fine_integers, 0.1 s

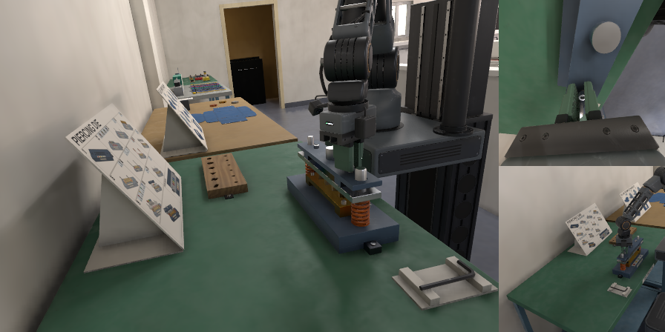R 318 333 145, 0 0 -100, -92 -40 0, 12. Base. Camera 592 870 371, -14 -93 -34, -98 19 -11
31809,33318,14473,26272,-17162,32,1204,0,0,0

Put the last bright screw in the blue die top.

31507,33316,14562,21304,-23144,72,40,7,0,-3
